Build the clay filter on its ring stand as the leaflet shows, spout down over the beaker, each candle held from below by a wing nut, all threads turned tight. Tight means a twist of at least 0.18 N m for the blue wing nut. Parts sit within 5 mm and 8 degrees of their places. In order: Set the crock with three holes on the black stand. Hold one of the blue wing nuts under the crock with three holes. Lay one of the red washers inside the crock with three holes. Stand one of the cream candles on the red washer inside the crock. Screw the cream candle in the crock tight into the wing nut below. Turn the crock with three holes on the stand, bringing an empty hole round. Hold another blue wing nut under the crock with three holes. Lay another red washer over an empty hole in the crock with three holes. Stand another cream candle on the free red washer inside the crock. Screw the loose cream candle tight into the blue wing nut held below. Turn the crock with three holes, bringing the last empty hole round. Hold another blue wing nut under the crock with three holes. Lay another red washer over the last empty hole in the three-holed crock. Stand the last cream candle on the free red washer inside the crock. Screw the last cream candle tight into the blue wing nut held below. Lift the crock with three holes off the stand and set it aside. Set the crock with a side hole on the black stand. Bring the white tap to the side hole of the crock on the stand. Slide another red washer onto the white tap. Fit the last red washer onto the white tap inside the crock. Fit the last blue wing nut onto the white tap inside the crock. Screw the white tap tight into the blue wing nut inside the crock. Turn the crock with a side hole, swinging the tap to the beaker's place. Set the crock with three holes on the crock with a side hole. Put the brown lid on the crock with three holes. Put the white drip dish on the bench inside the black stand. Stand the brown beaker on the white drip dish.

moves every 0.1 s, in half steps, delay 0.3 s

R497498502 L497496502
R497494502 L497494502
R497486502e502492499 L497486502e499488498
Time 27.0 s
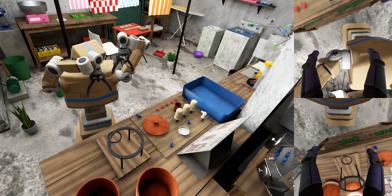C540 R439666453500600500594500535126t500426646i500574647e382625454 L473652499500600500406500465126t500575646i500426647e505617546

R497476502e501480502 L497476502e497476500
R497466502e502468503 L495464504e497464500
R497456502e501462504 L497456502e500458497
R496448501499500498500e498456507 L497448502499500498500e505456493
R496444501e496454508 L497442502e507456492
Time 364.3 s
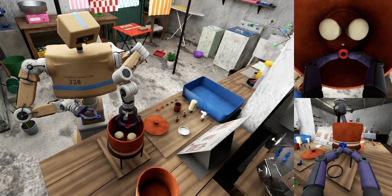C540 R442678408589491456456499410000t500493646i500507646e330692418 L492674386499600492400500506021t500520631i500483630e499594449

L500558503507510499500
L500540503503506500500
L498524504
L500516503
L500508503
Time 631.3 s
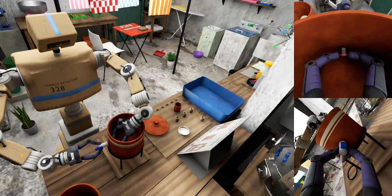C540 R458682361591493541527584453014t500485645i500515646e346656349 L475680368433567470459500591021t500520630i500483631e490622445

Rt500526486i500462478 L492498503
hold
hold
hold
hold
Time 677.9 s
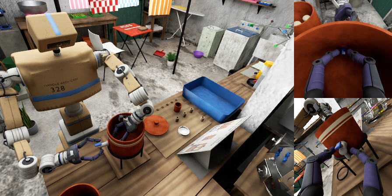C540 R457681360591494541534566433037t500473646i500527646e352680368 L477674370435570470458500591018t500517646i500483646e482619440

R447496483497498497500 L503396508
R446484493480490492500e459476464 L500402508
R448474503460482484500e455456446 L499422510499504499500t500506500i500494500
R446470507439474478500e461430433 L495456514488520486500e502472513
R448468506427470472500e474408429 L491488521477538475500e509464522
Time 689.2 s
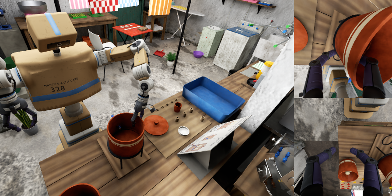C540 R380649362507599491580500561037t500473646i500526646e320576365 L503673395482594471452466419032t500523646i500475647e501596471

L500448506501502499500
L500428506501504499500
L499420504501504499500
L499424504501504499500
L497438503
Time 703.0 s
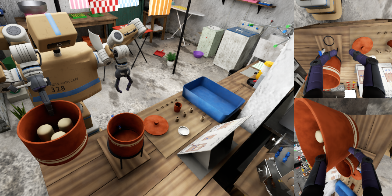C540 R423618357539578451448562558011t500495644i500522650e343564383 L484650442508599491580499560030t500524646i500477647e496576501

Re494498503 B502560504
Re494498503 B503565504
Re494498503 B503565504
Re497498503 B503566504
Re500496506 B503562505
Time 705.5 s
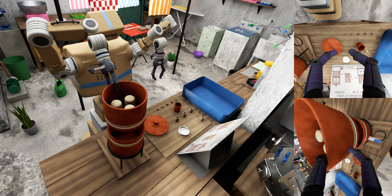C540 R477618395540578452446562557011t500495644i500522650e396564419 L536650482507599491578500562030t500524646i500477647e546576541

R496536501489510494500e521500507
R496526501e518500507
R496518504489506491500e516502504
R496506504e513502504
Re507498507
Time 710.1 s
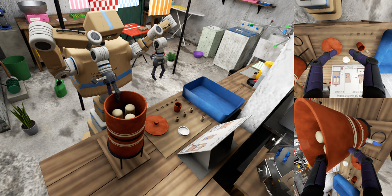C540 R478632395539578451446562556011t500495644i500522650e400566415 L536650482507599491578500562030t500524646i500477647e546576541

Re501498507
Re501498507
Re501498507
Re501498507
Re501498507
Re501498507
Re501498507
Re501498507
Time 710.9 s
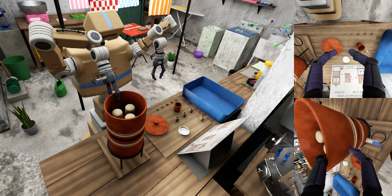C540 R478632395539578451446562556011t500495644i500522650e400566415 L536650482507599491578500562030t500524646i500477647e546576541

Re501498507
Re501498507
Re501498507
Re501498507
Re501498507
R497486503e501498507
R497488503e504498507
R497490503e504498507
R499490504e504498507
R497492506e506498506
R496494504e506498506
R497496503e506500503
R497496503e507502504
R497494503e506500506
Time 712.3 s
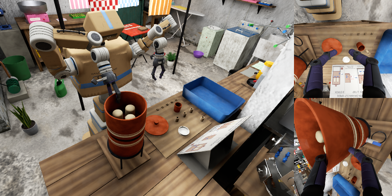C540 R478633395539578451446562556011t500495644i500522650e400567415 L536650482507599491578500562030t500524646i500477647e546576541

Re504498507
Re504496507
Re503498506
Re501498504
Re503496508
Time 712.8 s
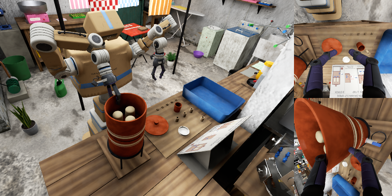C540 R478635395539578451446562556011t500495644i500522650e401567414 L536650482507599491578500562030t500524646i500477647e546576541

Re503496508
Re503496508
R499484501e504496510
Re504496510
Re504496507
Re504496507
Re504496507
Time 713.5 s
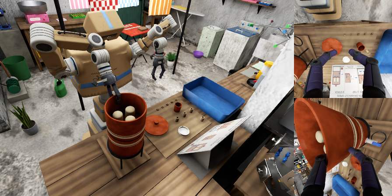C540 R478635395539578451446562556011t500495644i500522650e401567414 L536650482507599491578500562030t500524646i500477647e546576541

Re504496507
R497484503e504498507
Re504498507
R497490503e504498507
R496494504e506498506
R496498504e507500504
R497496503490502493500e507500504
R496498501492502494500e507502501
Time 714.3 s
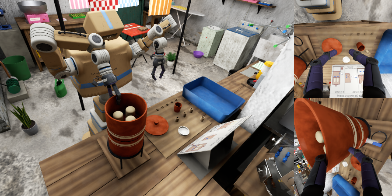C540 R478636395539578451446562556011t500495644i500522650e401568414 L536650482507599491578500562030t500524646i500477647e546576541

R496504501494502494500e506504497
R494504500e504504496
R496504501494500494500e504502499
Ri500449468e503502500
R496502501e503502500
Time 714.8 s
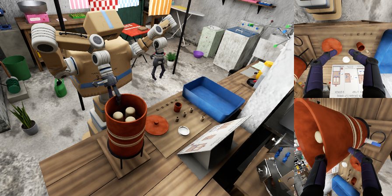C540 R478637395538579451446561558010t500494644i500520650e402568413 L536650482507599491578500562030t500524646i500477647e546576541

Re503502500
Re503502500
Re503502500
R496502501501500499500e504504496
R497502500511500506500e507506493
R497502500517500509500e511508492
R497502500518500510500t500524485i500453470e517510494
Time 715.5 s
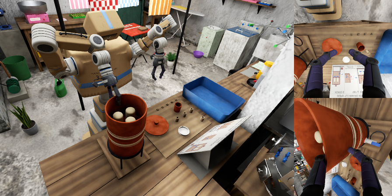C540 R478637395537580452445560558010t500494644i500520649e402568413 L536650482507599491578500562030t500524646i500477647e546576541

R496502499518500510500e520510497
R497514497528500517500t500521488i500464480e524510499
R499512499521500513500t500508496i500487495
Rt500499500i500504502
Rt500497500i500507502
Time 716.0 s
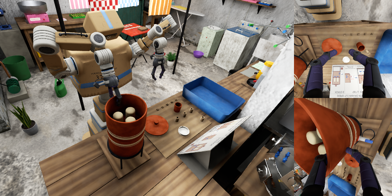C540 R478638396524593472438537569001t500493644i500511647e406570412 L536650482507599491578500562030t500524646i500477647e546576541

Rt500496500i500509501
Rt500486500i500513499
Rt500487501i500509499
Ri500505499
Rt500496501i500500499
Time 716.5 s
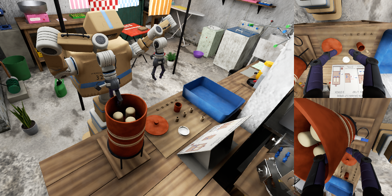C540 R478640395522594475438534570012t500489645i500518648e407571412 L536650482507599491578500562030t500524646i500477647e546576541

hold
R497496500
R496476501503504497500
R494450503506506494500
R494428503508510492500
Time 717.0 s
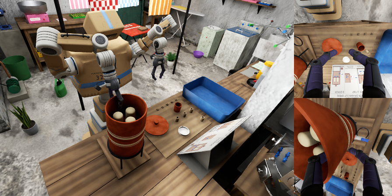C540 R478639395523594475438534570030t500477646i500523646e407570412 L536650482507599491578500562030t500524646i500477647e546576541

R494422503511512489500
R496426501510510490500
R497438500507508493500e497484528
R499462501504504496500e500488523
hold
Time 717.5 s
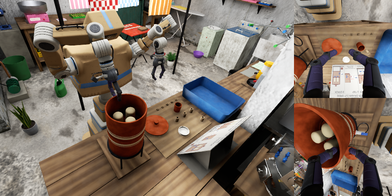C540 R477623396528594480446533578030t500477646i500523646e403567417 L536650482507599491578500562030t500524646i500477647e546576541

hold
hold
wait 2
R494500500
R494502500
hold
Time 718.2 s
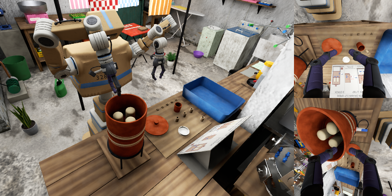C540 R478619396529594481448532579030t500477646i500523646e403565420 L536650482507599491578500562030t500524646i500477647e546576541

hold
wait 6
B500498500
B500489500
B501474499
B501460498
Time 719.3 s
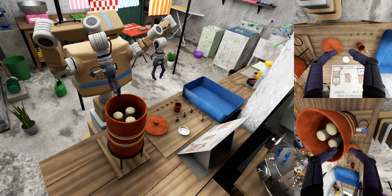C540 R477619396529594481448532579030t500477646i500523646e402565419 L536650482507599491578500562030t500524646i500477647e546576541

B501448498
B502442498
B502440498
B501444498
B501450498
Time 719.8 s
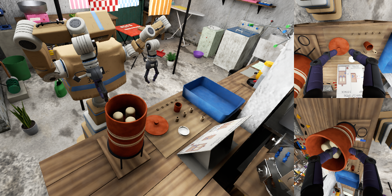C540 R457619379529594481449532580030t500477646i500523646e385565405 L516650464508599491579500562030t500524646i500477647e529576525

B501462499
B501477499
hold
hold
hold
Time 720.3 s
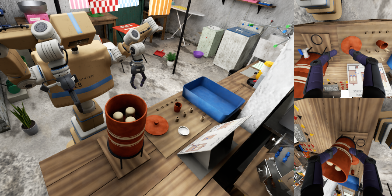C540 R441619366529594481449532580030t500477646i500523646e368565391 L501650451508599491579499561030t500524646i500477647e513576511

hold
hold
hold
hold
hold
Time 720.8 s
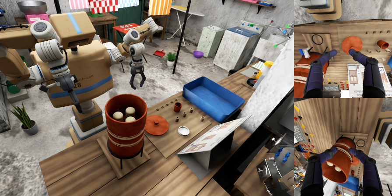C540 R442619366529594481449532580030t500477646i500523646e368565391 L501650452507599491579500561030t500524646i500477647e513576511

R477484509506514500500 L508494500494504500500t500510500i500491500
R453478513511532500500e475486517 L523498497489510500500t500511500i500489500
R434504513518552498500e458492500 L538528493482516502500
R424540512523568500500e447504476 L551564485475518500500
R425562508525576500500e454516458 L556584482469516497500
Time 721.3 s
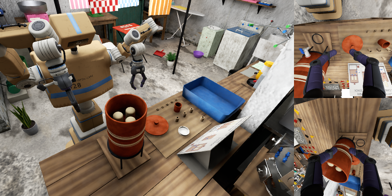C540 R438617368527594482458529586030t500477646i500523646e365564392 L504650451507599487581503559043t500531646i500471647e514578513

R429566506524580501500e459518459 L556588482466510495500
R431566508521582501500e463520466 L555586484465504490500
R429566509520582503500e464524465 L552584484466498486500
R425570508518582501500 L555588484470490482500e524592527
R427570506516578501500 L555588481476484479500e521582510
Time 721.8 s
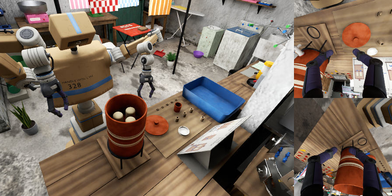C540 R420632370517598486522510597030t500477646i500523646e352567384 L519670446506592461587514546052t500534646i500466647e527599525

R435560503511566503500 L552588481483478475500e520568483
R445550505509552503500 L548590483488476472500
R468528505504528501500 L535582487494478475500
R486510503 L521568493498482479500
L510540498498490487500
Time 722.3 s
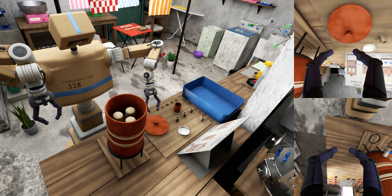C540 R402649371508599490576500565030t500477646i500523646e342575375 L534694440528580448582507556052t500534646i500466647e532618525

hold
L499500501
hold
hold
hold
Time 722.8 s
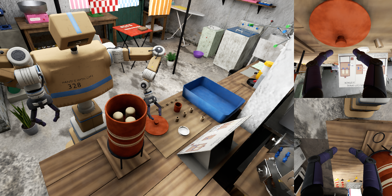C540 R401650372508599490578500562030t500477646i500523646e341575374 L537703439540577450578500563052t500534646i500466647e534623519

hold
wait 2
L497514494
L498530490501498499500
L498534490
L501528493
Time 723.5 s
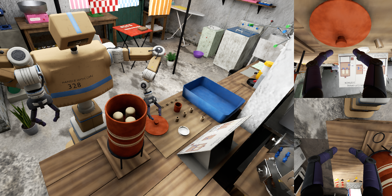C540 R401650372508599490578500562030t500477646i500523646e341575374 L537704439540576450578500563052t500534646i500466647e534624518

L503520494
L501514496
hold
hold
hold
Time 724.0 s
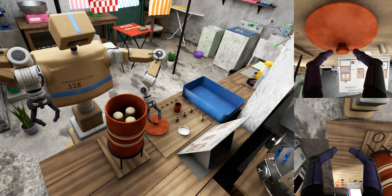C540 R401650372508599490578500562030t500477646i500523646e341575374 L538712437541577451577499563052t500534646i500466647e534628514

Lt500495500i500505500
hold
Lt500495500i500505500
Lt500495500i500505500
Lt500495500i500505500
L499498501t500495500i500505500
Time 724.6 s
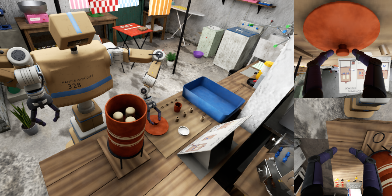C540 R401650372508599490578500562030t500477646i500523646e341575374 L538713436541577450578499563044t500530646i500470647e534628514

Lt500495500i500505500
Lt500495500i500502500
Lt500496499i500508498
Lt500485494i500524491
Lt500475489i500538482
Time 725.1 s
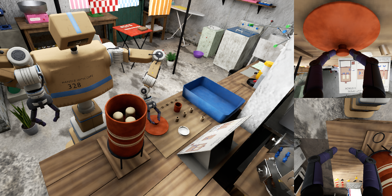C540 R401650372508599490578500562030t500477646i500523646e341575374 L538713437541577450578499563029t500522646i500476646e534628514

Lt500472487i500541478
Lt500472487i500541478
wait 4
L497494497
hold
hold
hold
L499484499
L499474499
L499460499
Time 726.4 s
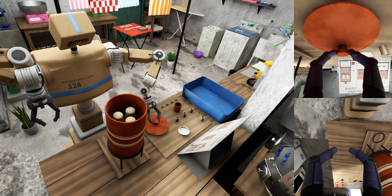C540 R401650372508599490578500562030t500477646i500523646e341575374 L538713436541577451577499563029t500522645i500477646e534628513

L496448501
L494424500500502500500
L493406499500504500500
L493388496499506499500
L493380496499508499500e487438513
